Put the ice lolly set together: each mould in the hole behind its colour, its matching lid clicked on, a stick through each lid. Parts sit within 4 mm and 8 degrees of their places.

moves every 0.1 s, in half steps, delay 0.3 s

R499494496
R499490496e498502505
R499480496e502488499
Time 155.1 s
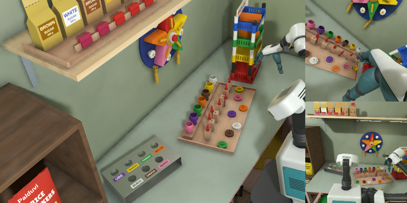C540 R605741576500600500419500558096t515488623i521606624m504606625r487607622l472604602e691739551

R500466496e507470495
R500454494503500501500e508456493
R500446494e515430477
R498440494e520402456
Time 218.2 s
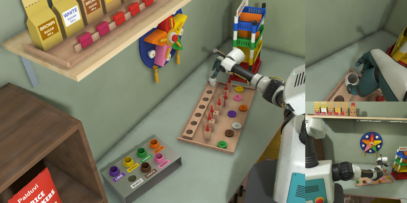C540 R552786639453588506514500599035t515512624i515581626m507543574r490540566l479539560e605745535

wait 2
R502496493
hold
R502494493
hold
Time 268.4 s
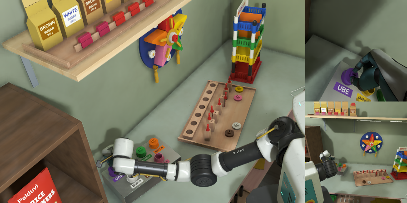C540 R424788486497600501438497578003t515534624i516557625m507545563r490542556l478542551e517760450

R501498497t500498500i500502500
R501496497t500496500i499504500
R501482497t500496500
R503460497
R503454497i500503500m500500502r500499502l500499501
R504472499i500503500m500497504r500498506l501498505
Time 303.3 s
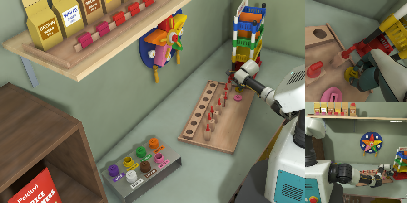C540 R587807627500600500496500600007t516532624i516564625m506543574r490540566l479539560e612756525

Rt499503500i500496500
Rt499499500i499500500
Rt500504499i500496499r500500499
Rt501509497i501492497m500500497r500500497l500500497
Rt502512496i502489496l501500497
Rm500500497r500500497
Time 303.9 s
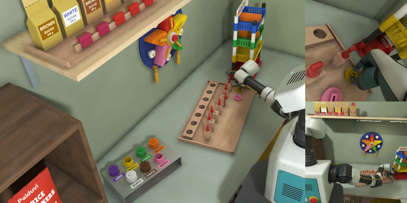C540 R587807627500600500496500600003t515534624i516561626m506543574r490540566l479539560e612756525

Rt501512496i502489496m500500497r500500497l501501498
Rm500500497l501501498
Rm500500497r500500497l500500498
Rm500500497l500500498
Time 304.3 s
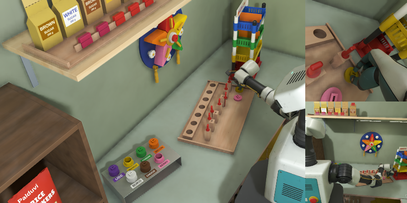C540 R587807627500600500496500600001t516536624i516560625m506543571r490540563l479539557e612756525

R500478496m500500497r500501497l500500498
R500448496
R502418495m500500497r500501498l500501498
R502402495
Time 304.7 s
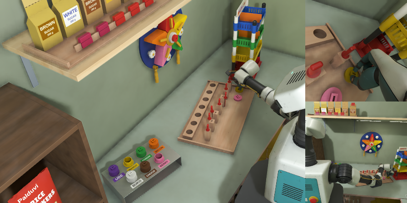C540 R587807627500600500496500600001t515536624i516559625m506544567r490540560l479540554e612756525

R488402485
R462412467500502500500m500501499r500501499l500501499
R438430448
R423448435500502500500
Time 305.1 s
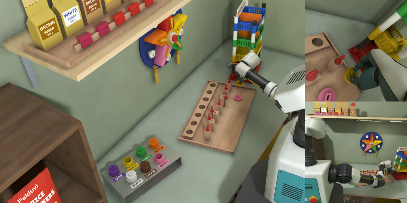C540 R587793627500600500496500600001t515536624i516559625m506544564r490541557l478541552e618752527

R416464429500502500500r499501499
R413472428500502500500
R412478430498502501500
R412482428498502501500
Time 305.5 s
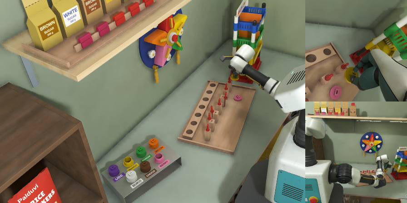C540 R575778618500600501497499600001t515536624i516559625m506545563r490542556l478542551e619751527

R411486426500502500500
R411490426500502500500
R411494426499502498500
R411498426499502498500
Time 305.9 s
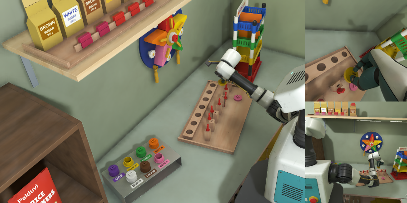C540 R557774603500600500499500600001t515536624i516559625m506545563r489543556l478542551e606760523

R417510431500502500500
R423522435500502500500
R444522452
R474510476
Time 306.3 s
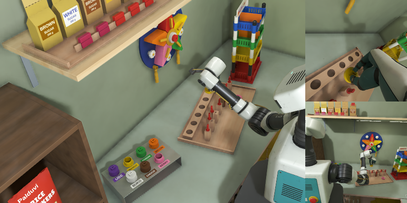C540 R538773588500600501501499600001t515536624i516559625m506545563r489543556l478542551e584767513

hold
hold
Rt502511497i501490497
hold
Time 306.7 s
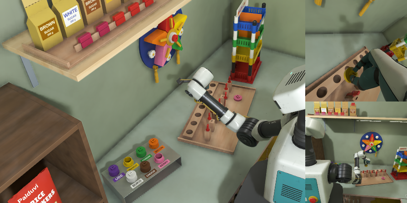C540 R525777578501600501502499600001t515536624i516559625m506545563r489543556l478542551e573770504

R499496496
hold
R499498498
hold
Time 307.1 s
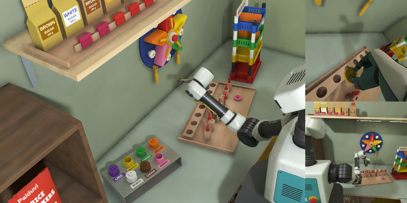C540 R526778578500600500502500600001t516536624i516560625m506545563r489543556l478542551e573770504

R499496498
hold
hold
B500500506
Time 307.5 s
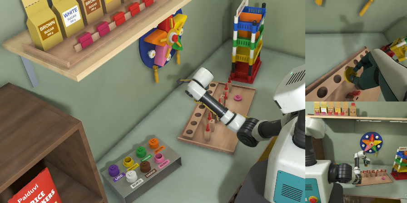C540 R525778578500600500502500600001t516536624i516560625m506545563r489543556l478542551e573770504

B499500517
B498501529
B497501540
B497501551
B497501560
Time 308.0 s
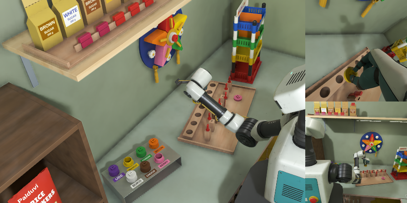C540 R522778577500600500499500600001t516536624i516560625m506545563r489543556l478542551e571770503

B496502567
B495502573
B495502576
B496502577
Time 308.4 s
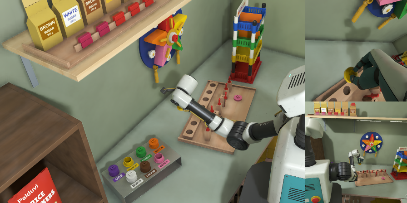C540 R500778565500600500485500599001t516536624i516560625m506545563r489543556l478542551e560770499

B496502577
B495501574
B495501571
B496501564
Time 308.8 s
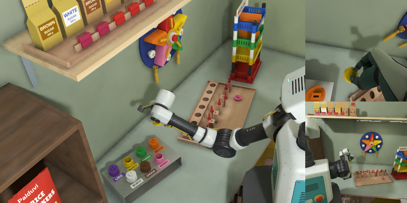C540 R470778540500600501463500593001t516536624i516560625m506545563r489543556l478542551e543770489

B497501557
B497501546
B498501536
B499501525
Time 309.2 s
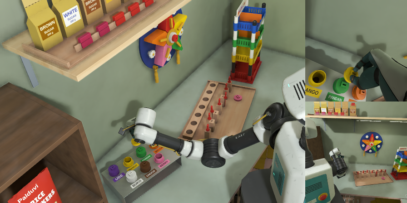C540 R447778512500600501444500583001t516536624i516560625m506545563r489543556l478542551e529770477

B500501513
hold
hold
R504498500 B500500500
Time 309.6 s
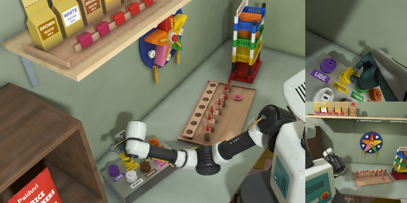C540 R438778494500600501435500576001t516536624i516560625m506545563r489543556l478542551e523770470

R508504510501502502500
R511512517
R511518519501504502500t500510496i502488496
R511518517
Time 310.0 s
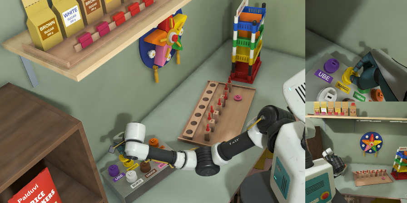C540 R437778493500600501435500576001t516536624i516560625m506545563r489543556l478542551e523770469

R508508510500502500500
hold
hold
hold
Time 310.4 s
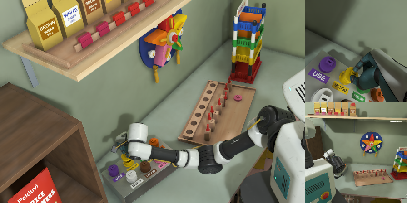C540 R439782497499600501436499577001t515536624i516560625m506545563r489543556l478542551e526772473

R501508497
R501520497
R503520497
R501512497
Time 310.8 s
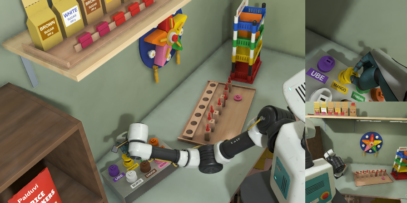C540 R439782498499600501436499577001t515536623i516560625m506545563r489543556l478542551e527772473

R502510499
R504510499
R504506499
hold
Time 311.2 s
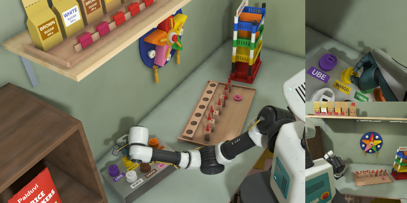C540 R439787498499600501436499577001t515536623i516560625m506545563r489543556l478542551e528773473

hold
R501500497
R501506497
R501510497
R503514497
R503520497
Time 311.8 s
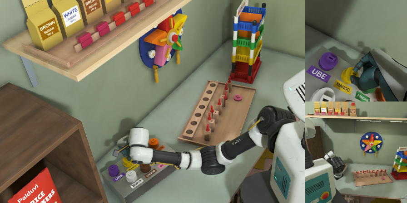C540 R439788498499600501437499577001t515536623i516559625m506545563r489543556l478542551e529774473

R502524499
R503526497
R503532497
R501536497
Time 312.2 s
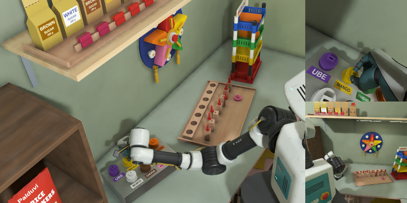C540 R439789498498600501437498577001t515536623i516559625m506545563r489543556l478542551e529774473

R501542497
R499500498499500498500
hold
hold
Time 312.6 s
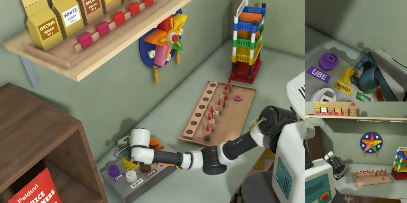C540 R439789498497600501437497577002t515536623i516559625m506545563r489543556l478542551e529774473

hold
hold
hold
R505498496499500496500t501506499i501495499
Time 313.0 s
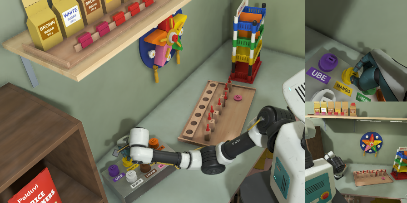C540 R439789498498600501437498577002t515535623i516559625m506545563r489543556l478542551e529774473

R505496496t500499500i500499500
Rt500498500i500502500
R504490499t500496500i500503500
R504464499
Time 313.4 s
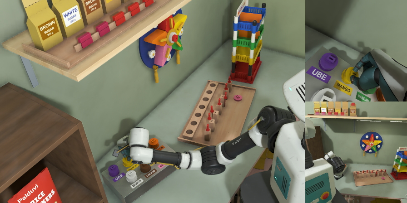C540 R439788498499600500437499577002t515535624i516560625m506545563r489543556l478542551e529774473

R502442499
R501454497t500498500m500500502r500499502l500499502
R501480497t500498500i499501500m500497504r500499504
Rt500497501i499502500m500499507r501497505l501498506
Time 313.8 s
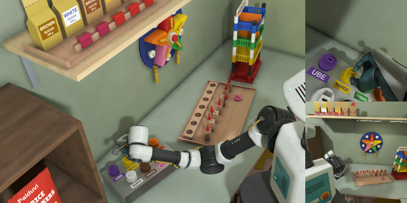C540 R439784498499600500437499577007t515532624i516563625m506545563r489543556l478542551e528773473

Rm500500504r500499506l501499503
Rm500500503r500500504
R504496499m500500502r500501503l501499503
Rm500500502r500500502 B499499497
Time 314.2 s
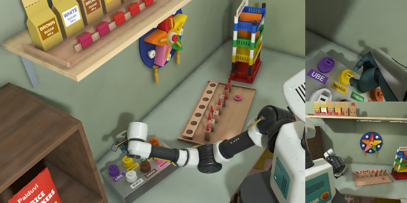C540 R439781498499600500437499577010t515529624i515565625m506543568r490540561l478540555e526771473

Rm500500502r500500502 B498497488
Rm500500502l500500502 B495494475
Rm500500502r500500501l500500501 B492491462
Rm500500502 B490489452
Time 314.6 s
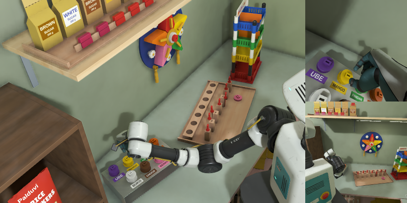C540 R440781499499600500437499578011t515528625i515566625m506543571r490541565l479539558e526771474

Rm500501502 B488487442
B486485434
B485484428
B484483426
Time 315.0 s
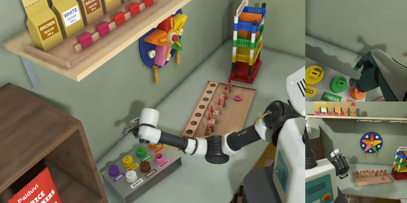C540 R455781521499600500447499585011t515528625i515566625m507542573r490541566l479539559e536771485

B483483424
B484484425
B485485429
B487485436
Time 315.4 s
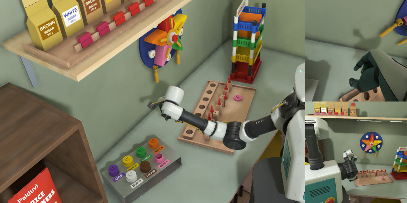C540 R487781556499600500467499594011t515528625i515566625m507543574r490541566l479539559e557771502

B489487446
B491490456
B493493467
B496495480
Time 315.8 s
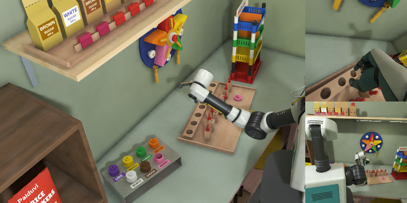C540 R525780581499600501487499599011t515528625i515566625m507543574r490541566l479539559e583771514

B499498492
hold
hold
hold
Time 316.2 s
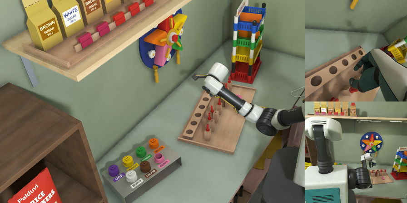C540 R542780589499600501496499600011t515528625i515566625m507543574r490541566l479539559e596771518

hold
hold
hold
hold
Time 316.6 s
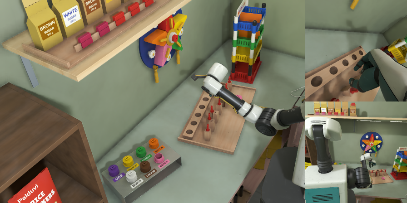C540 R541781589500600501495499600011t515528625i515566625m507543574r490541566l479539559e596771518

R501494497500498500500
R506482500500484500500
R515470505500470500500
R525472510502462499500
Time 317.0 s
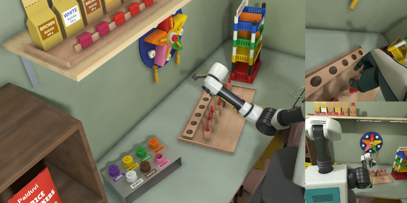C540 R541781589500600501495499600011t515528625i515566625m507543574r490541566l479539559e596771518

R533484513502462499500
R535494515500462500500
R535500515500462500500
R535504515500462500500
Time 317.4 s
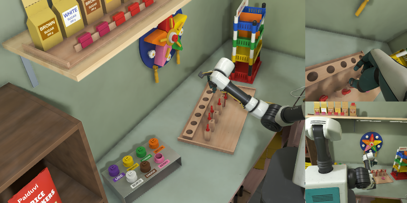C540 R545777591500600501474499596011t515528625i515566625m507543574r490541566l479539559e603771523

R535506515500462500500
R535508515500462500500
R533510513500462500500
R533512513501462502500
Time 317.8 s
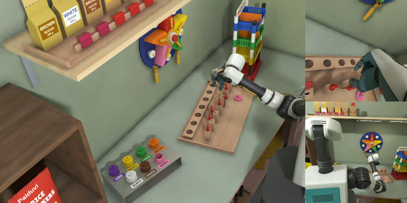C540 R552778595500600501448499585011t515528625i515566625m507543574r490541566l479539559e622767532

R533514513501462502500
R533514513500462500500
R531514514500462500500
R531516514500462500500
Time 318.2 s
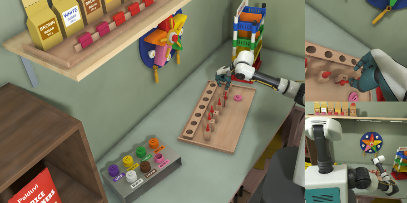C540 R560781599500600502426499567011t515528625i515566625m507543574r490541566l479539559e641757540

R531518514500462500500
R531518514500462500500
R531518514500462500500
R528520513500462500500
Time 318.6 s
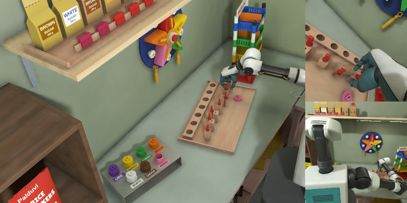C540 R566785602500600502410499544011t515528625i515566625m507543574r490541566l479539559e653744544

R528520511500460500500
R528522511499460498500
R528522511499462498500
R527524509500462500500
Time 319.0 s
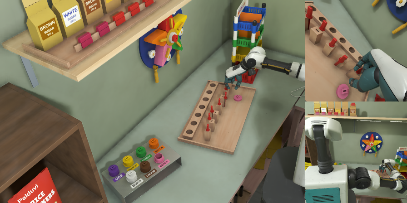C540 R573790606500600502402499517011t515528625i515566625m507543574r490541566l479539559e654739546

R525526510502460499500
R522528507502460499500
R516528503502464499500
R508516499502478499500
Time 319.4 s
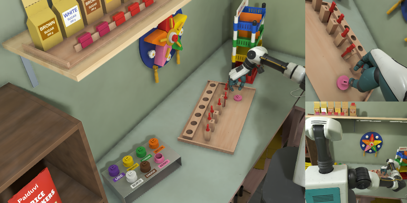C540 R579795609499600502401500489011t515528625i515566625m507543574r490541566l479539559e647743546

hold
R503496497
hold
R501498497
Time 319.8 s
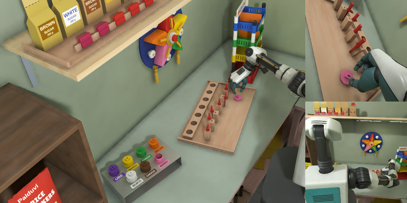C540 R581801610499600502405500469011t515528625i515566625m507543574r490541566l479539559e636746547

R500508496
R502520495499500498500
R502524495
R500520496
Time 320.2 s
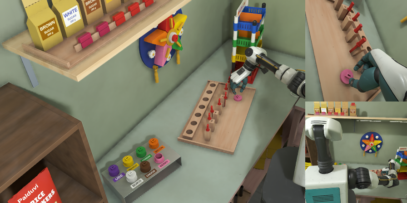C540 R581801610499600502405500469011t515528625i515566625m507543574r490541566l479539559e635747547

R500514496
R500506496
hold
hold
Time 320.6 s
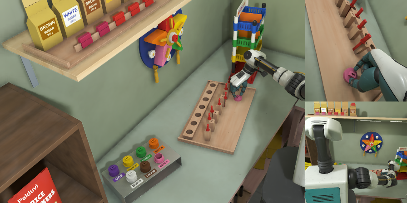C540 R581807610500600502405501469011t515528625i515566625m507543574r490541566l479539559e632748546

hold
hold
R502498495
hold
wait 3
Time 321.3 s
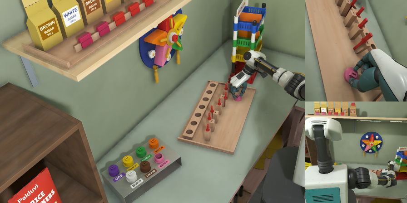C540 R581807610500600502405501469011t515528625i515565625m507543574r490541566l479539559e632749546

Rt500506500i500496500
hold
Rt500506500i500495500
Rt501501500i501495500
Ri501495500
Rt500501500i500498500
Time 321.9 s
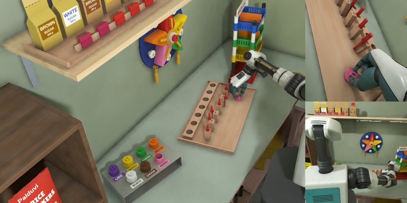C540 R581807610500600502405500469007t515532625i515564626m507543574r490541566l479539559e632749546

Rt500508498i500496499r500500499
Rt501513496i501492497m500500497r500500497l500500498
Rt501515495i502489496l501500497
Rm500500497r500500497
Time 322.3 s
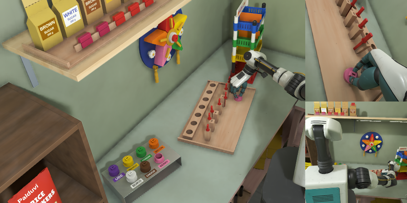C540 R582807610500600502405501469004t515532625i516559626m507543574r490541566l479539559e632749546

Rt501514496i502488496m500500497r500500497l501501497
Rm500500497
Rm500500497r500500497l500500498
Rm500500497l500500498
